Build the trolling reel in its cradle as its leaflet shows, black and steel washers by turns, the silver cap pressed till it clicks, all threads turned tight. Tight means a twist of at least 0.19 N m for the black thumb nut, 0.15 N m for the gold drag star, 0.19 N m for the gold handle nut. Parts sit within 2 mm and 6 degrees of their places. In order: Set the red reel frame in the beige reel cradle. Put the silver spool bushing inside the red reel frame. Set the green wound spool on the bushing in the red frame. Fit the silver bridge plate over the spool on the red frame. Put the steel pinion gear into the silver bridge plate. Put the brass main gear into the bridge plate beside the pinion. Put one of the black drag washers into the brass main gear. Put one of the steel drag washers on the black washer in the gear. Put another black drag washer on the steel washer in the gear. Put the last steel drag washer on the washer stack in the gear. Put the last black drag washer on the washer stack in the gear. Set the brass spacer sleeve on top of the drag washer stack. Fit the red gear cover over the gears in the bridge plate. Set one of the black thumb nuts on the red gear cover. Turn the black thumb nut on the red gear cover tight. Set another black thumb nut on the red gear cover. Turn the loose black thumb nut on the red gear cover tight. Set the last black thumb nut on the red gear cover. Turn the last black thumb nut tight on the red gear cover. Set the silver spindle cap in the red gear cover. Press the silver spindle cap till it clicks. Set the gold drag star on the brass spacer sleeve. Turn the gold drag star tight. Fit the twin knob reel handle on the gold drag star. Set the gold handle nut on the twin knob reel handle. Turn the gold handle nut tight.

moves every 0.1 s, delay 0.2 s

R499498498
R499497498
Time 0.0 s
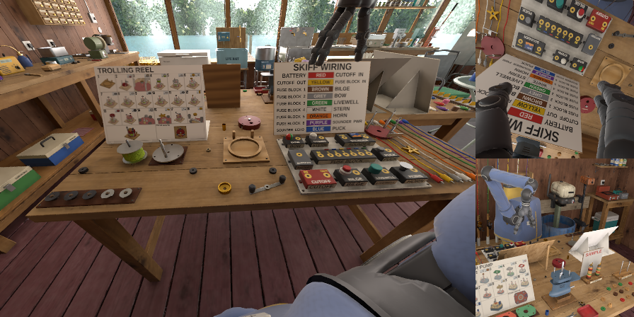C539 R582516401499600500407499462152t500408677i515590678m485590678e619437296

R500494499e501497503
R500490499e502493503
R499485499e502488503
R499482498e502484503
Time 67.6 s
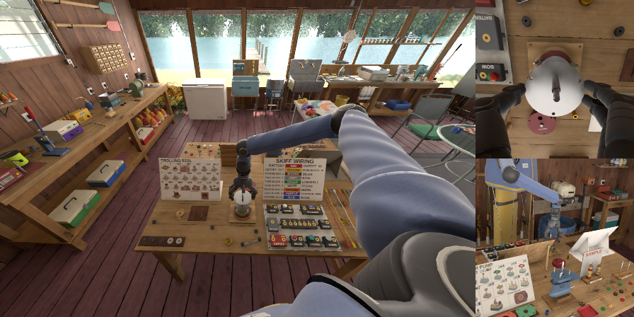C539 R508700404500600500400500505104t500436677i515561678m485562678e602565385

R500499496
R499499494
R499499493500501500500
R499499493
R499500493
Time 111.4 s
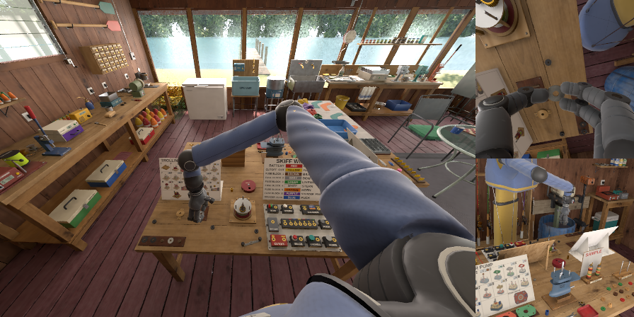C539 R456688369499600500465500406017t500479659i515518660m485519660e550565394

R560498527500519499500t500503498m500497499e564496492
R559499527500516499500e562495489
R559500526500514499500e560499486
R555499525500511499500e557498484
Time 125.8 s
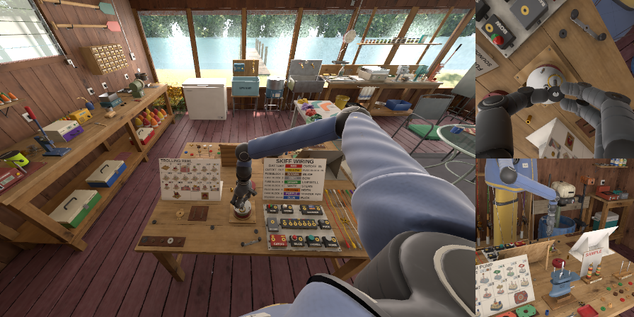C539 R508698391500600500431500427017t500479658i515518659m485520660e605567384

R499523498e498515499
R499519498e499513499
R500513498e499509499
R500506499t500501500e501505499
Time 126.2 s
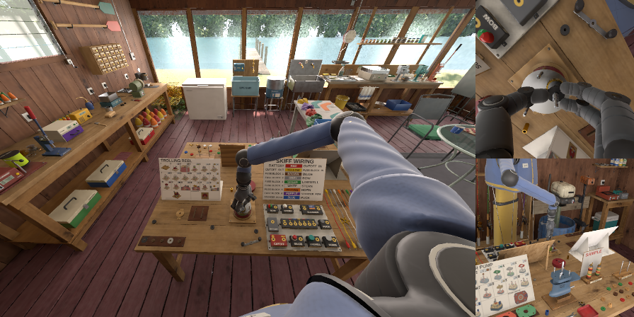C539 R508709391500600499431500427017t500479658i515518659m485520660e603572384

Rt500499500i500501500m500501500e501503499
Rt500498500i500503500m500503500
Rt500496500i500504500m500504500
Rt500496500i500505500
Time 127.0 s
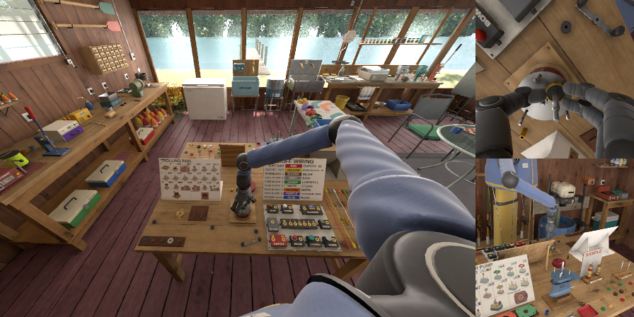C539 R508713391500600500431500427026t500475658i515523659m485524660e602575384

R500480499
R500465499
R498455499e508475500
R495458498
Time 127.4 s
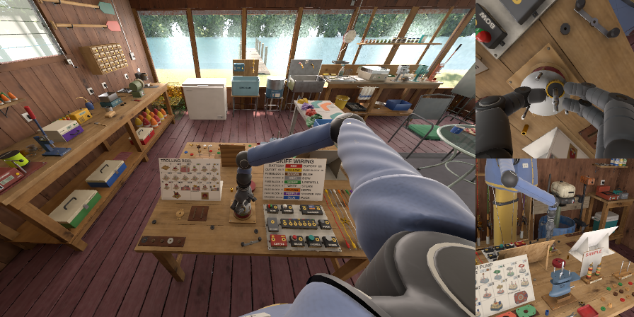C539 R509708391500600500431500427027t500475658i515524660m485524660e603573384

R489469495
R473484489
R457494484
R444499479e448505517
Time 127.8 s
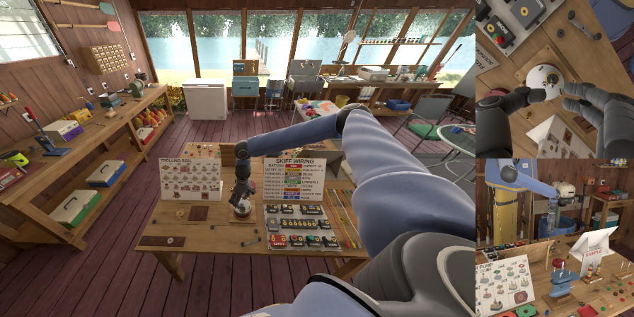C539 R506692390500600500431500427027t500475658i515524660m485524660e605564385

R439499476500501500500e441504516
R437498474
R437497474
R438499474
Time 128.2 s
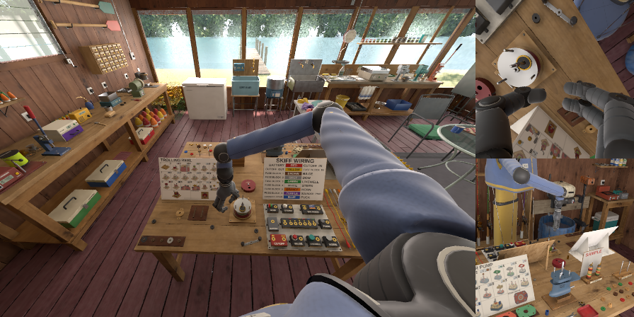C539 R483692381500600500431500428027t500475658i515524660m485524660e584565390

R438499475e438508504
R437500475500501500500e436508501
R437505475e438510498
R438518475e437521493
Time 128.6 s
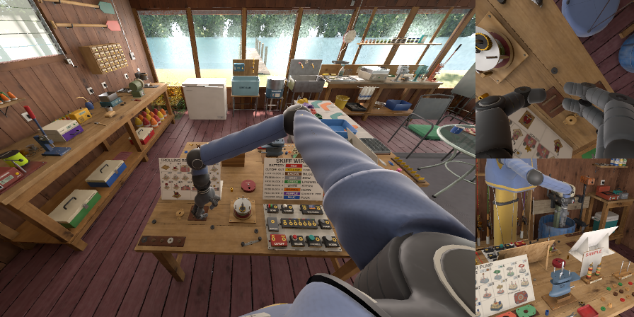C539 R458692371500600500431500428027t500475658i515524660m485524660e558569394

R438529475e438527489
R438540475e437533484
R439545475501501501500e438537479
R441545476e443536476
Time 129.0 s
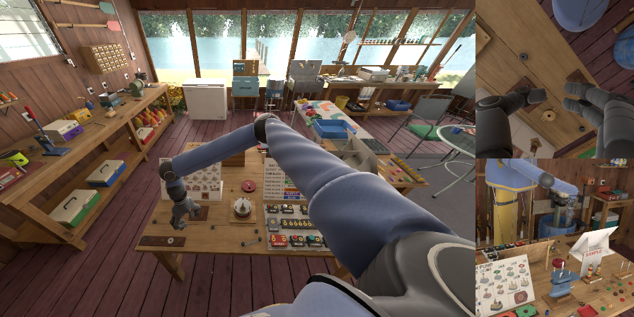C539 R432701361501600499430500429027t500475658i515524660m485524660e530576391

R449540479e451531476
R465528486e467521482
R481515492
R494505498
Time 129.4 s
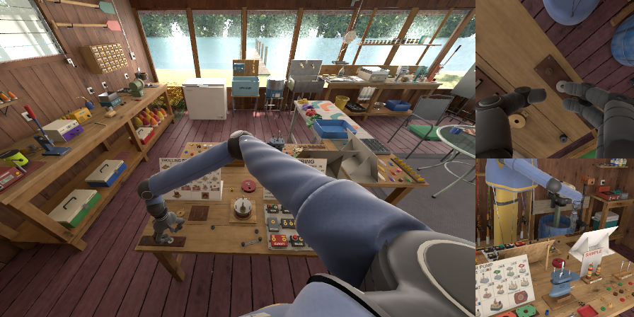C539 R410719352501600499429500429027t500475658i515524660m485524660e506590381

hold
R501499500500500501500
hold
hold
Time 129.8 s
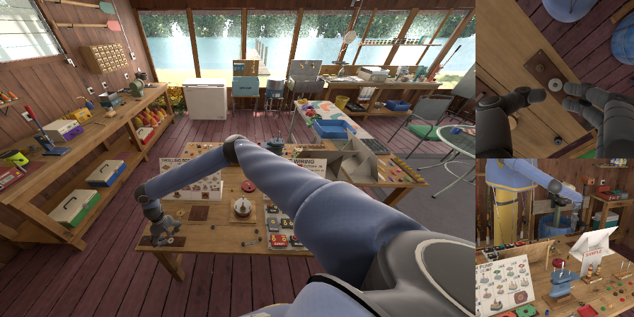C539 R407722351500600500429500429027t500475658i515524660m485524660e501593378

R499506498
R500513498
R500519498
R500519499
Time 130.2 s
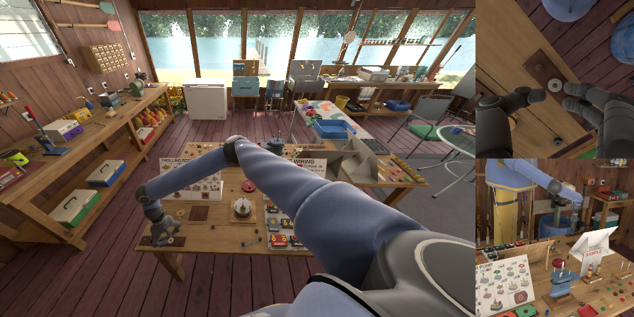C539 R407724351500600500429500429027t500475658i515524660m485524660e501594378

R500516498
R500511499t500505500i500496500m500496500
R499505499t500506500m500495500
Ri500495500m500495500
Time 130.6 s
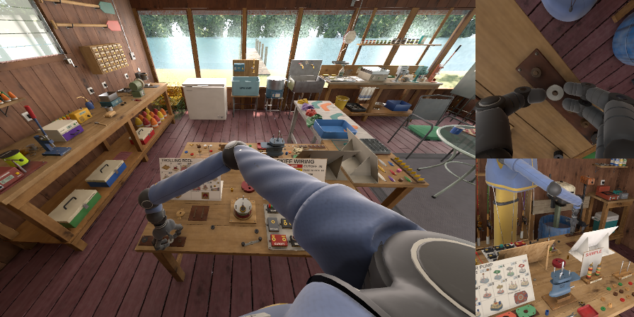C539 R407731351500600500429500429027t500475658i515524660m485524660e501599376

Rt500499500i500495500m500495500
Rt500501499i500499499m500498499
R500500499
Rt500504499i500499499m500498499
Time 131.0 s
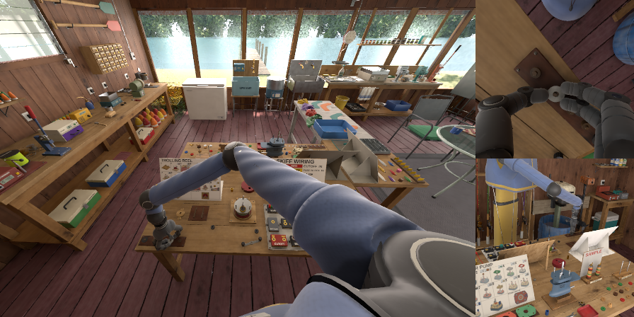C539 R407732351500600500429500429018t500478658i515518660m485520660e501600376

hold
hold
R499493499t500502499
R500484499
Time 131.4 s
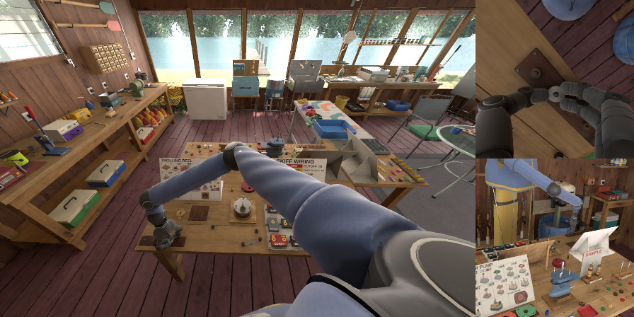C539 R407732351500600500429500429017t500479658i515518659m485520660e501600376

R504469501e506480509
R511456504e513472514
R526449510e528468520
R541447516e544466524
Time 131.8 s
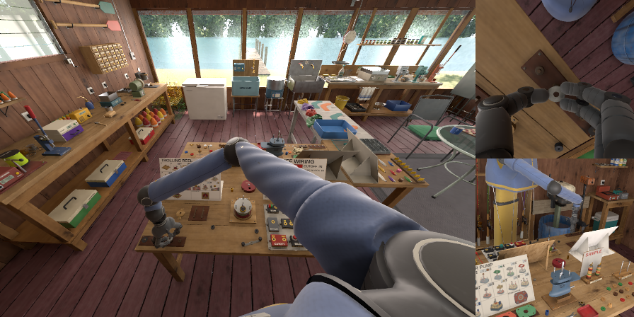C539 R408724351500600500429500429017t500479658i515518659m485520660e502596377

R553446522e556463525
R559447524e561463522
R560450524e563464518
R560455524e564463514
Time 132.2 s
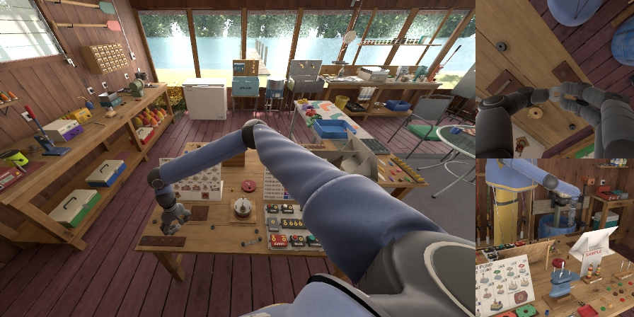C539 R426702359499600501429500429017t500479658i515518659m485520660e519581387

R559469523e559457510
R560484523e555468505
R560494523e558483501
R560498524e563493498
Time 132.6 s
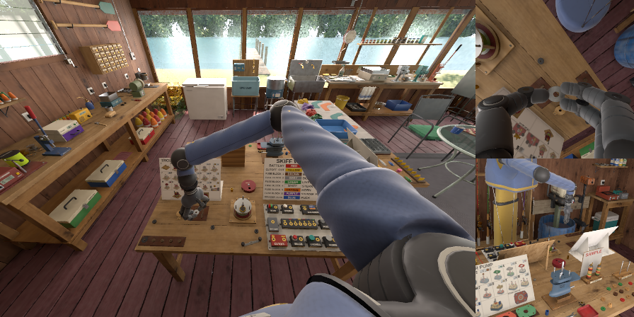C539 R450687369499600501429500429017t500479658i515518659m485520660e544565394

R560499524e561495495
R560499524e563496492
R560498523e562495489
R559499522e557495487
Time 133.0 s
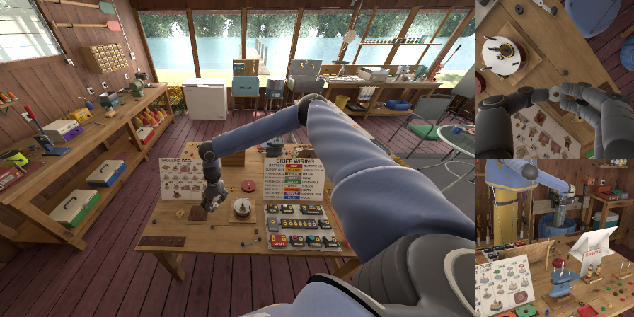C539 R475686380499600500429499429017t500479658i515518659m485520660e570559393

R555500522e555497485
R550503520e548500485
R536507514
R520510507501500499500e518512493
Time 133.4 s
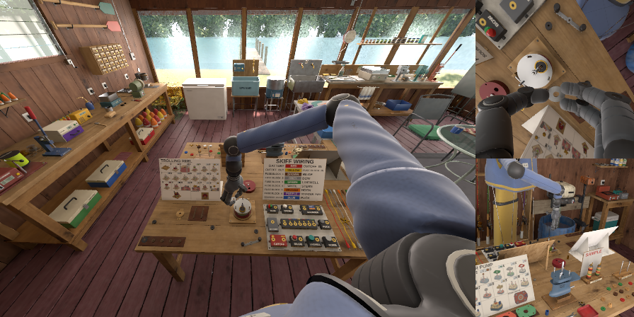C539 R498687390499600499429499429017t500479658i515518659m485520660e594558389

R507507503e509514496
R501507499e504511498
R499505498e499505500
R499503498
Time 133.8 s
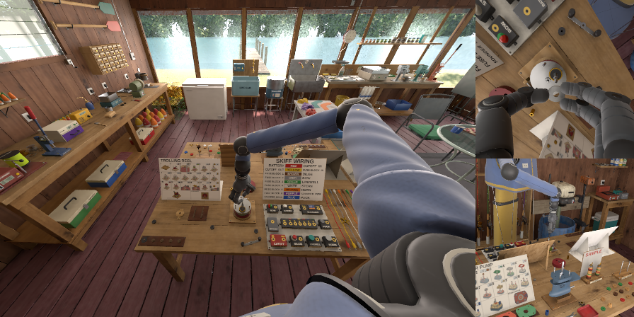C539 R506690393500600500429500429017t500479658i515518659m485520660e604560385

R500502498
R500500499
hold
R499500498
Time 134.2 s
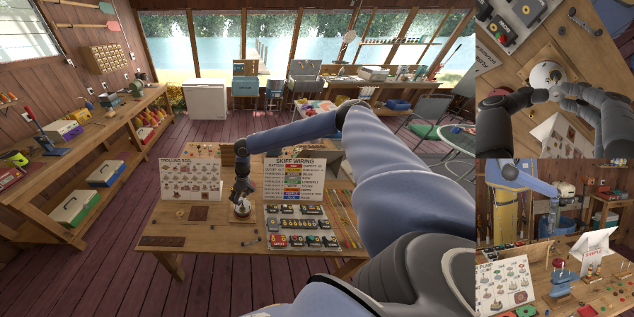C539 R506692393500600500429500429017t500479658i515518659m485520660e603561385

hold
hold
hold
R502501496
R505504494
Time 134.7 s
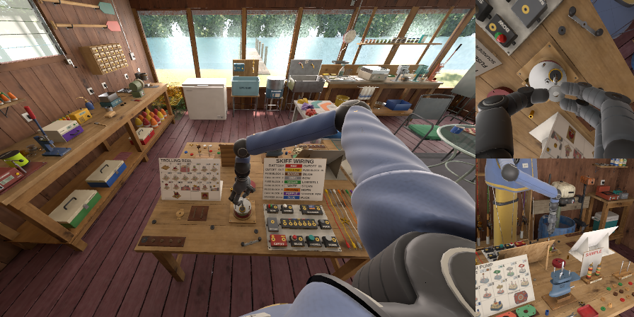C539 R506693393500600500429500429017t500479658i515518659m485520660e603561385

R505506493
R504505494
R502508496
R500513498
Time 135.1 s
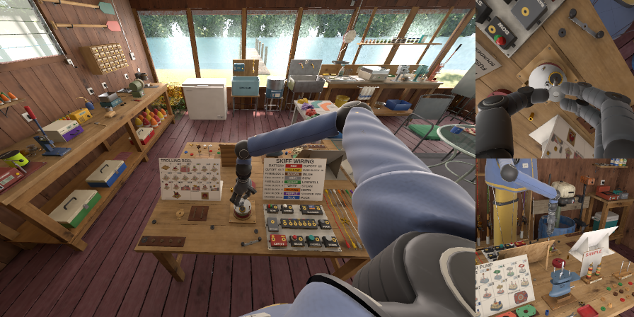C539 R508694392500600500429500429017t500479658i515518659m485520660e605563385

R499520499
R499524498
R500525498
R500523498t500503499i500499501m500497499e497512500
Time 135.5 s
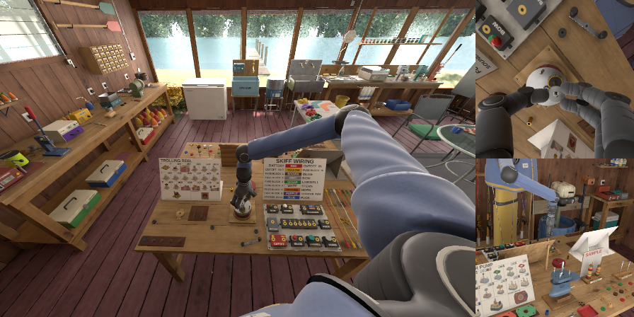C539 R508700391500600500429500429017t500479658i515518659m485520660e604566385

R500518498
R500518498t500502500i500499500m500498500
R500508499t500500499i500500499m500499499
R500502498t500499498i500501499m500501499
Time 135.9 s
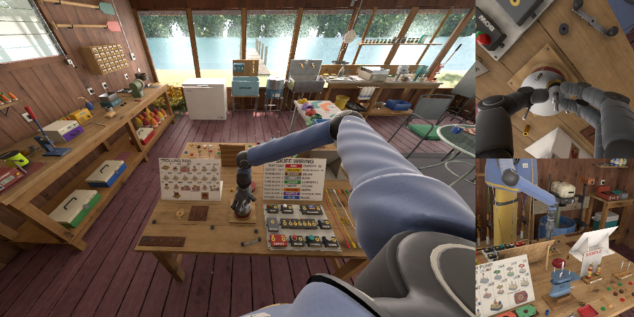C539 R508710391500600500429500429017t500479658i515518660m485520660e602571385

Rt500497499i500503499m500503499
Rt500496500i500504500m500504500
Rt500497500
Ri500504500
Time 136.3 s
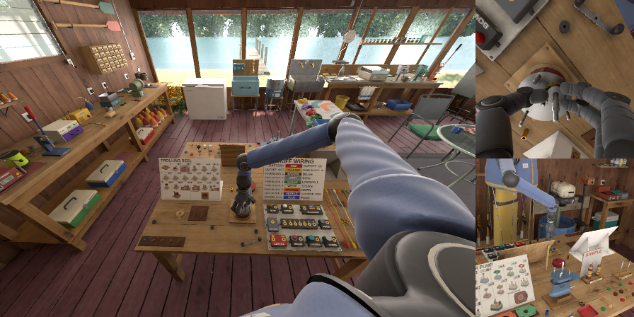C539 R509713391500600500429500429019t500478657i515518659m485520659e602573385

Rt500499501i500503501
R499497499m500501501
R499491499
R499482499i500501500
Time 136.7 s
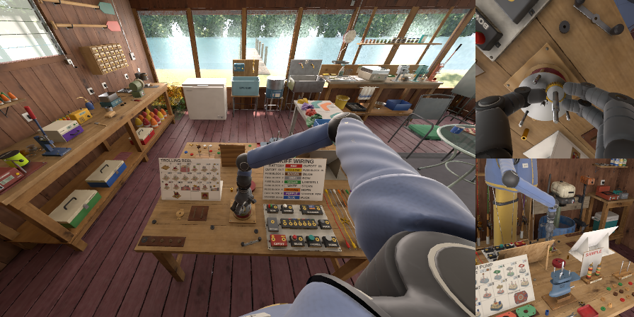C539 R509713391500600500429500429026t500475658i515523660m485523659e602573385

R500466499i500501500
R499454499e509475499
R495456499e502475501
R487469496
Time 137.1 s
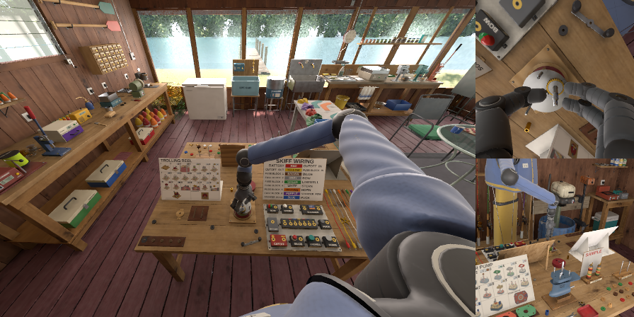C539 R509703391500600500429500429027t500474658i515524660m485524660e604569384

R471484491
R453493487
R440498483e445506517
R434499481e438506516
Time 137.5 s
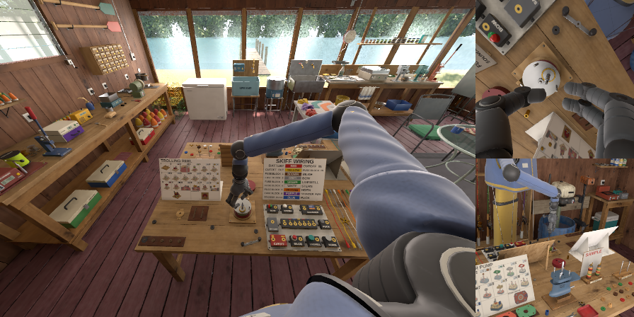C539 R500693389500600500429500429027t500474658i515524660m485524660e600562386

R433499480e437507513
R434498480e436509509
R434498480e436509506
R433499480e436509503
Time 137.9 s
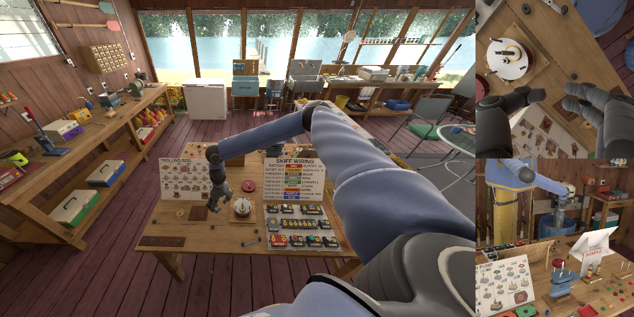C539 R475692381501600500429501429027t500474658i515524660m485524660e575564392

R433499480e437507500
R432498480500499501500e437505497
R432498480e435508493
R433499480e437508490
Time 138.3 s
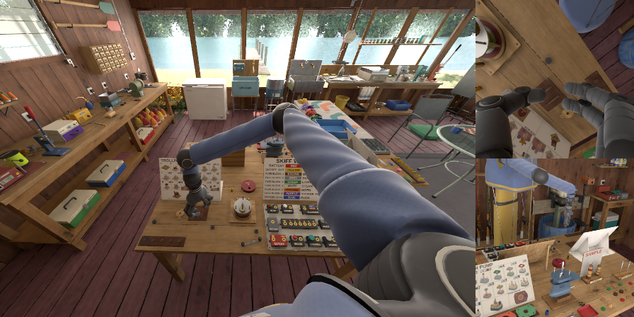C539 R447692373501600500429500429027t500474658i515524660m485524660e547567394

R434499480e438507487
R434502480e437510483
R433511481e437515479
R433524480e436520474
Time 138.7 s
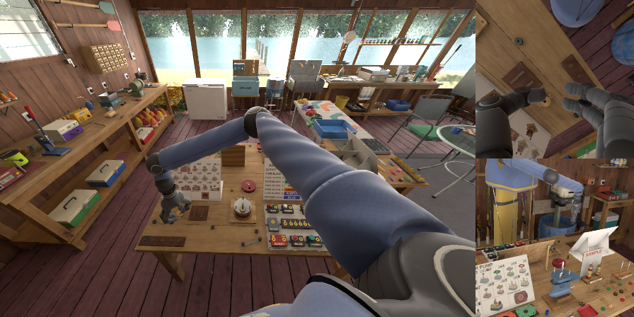C539 R420692365501600500430500429027t500474658i515524660m485524660e520569389

R434538480e436530468
R434545480e434534461
R437549481e437536456
R442546483501500501500e444533454
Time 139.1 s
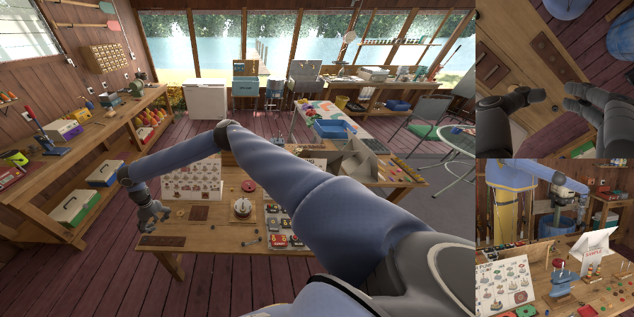C539 R392704357501600499430500429027t500474658i515524660m485524660e493577378

R459532487
R476519492
R490507498
hold
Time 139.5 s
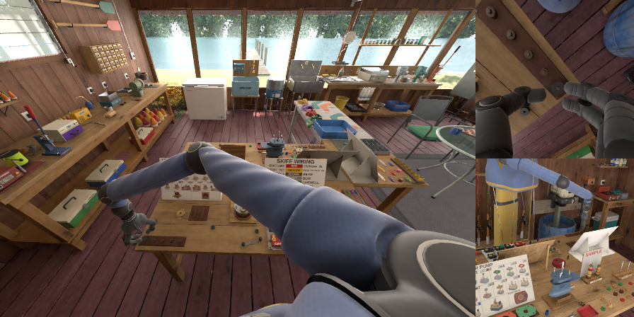C539 R372721351501600499430500429027t500474658i515524660m485524660e471590360

hold
hold
hold
hold
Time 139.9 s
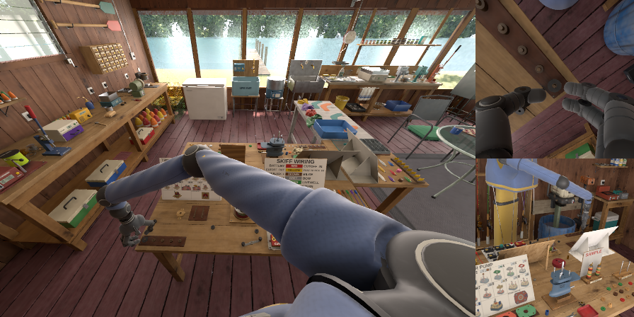C539 R370722351500600500430500429027t500474658i515524660m485524660e468591357

hold
R501499499
R502500500
hold
hold
